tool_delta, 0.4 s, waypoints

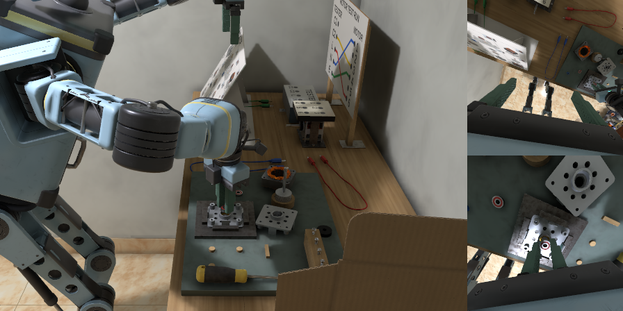R 0 668 975, 0 100 1, 61 0 -79, 20. L 1 359 1318, 0 100 0, 19 0 -98, 110. Base. Camera 734, 1 48 88, 100 -3 0

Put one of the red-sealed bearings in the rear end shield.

R501500503499500500480 L500500500
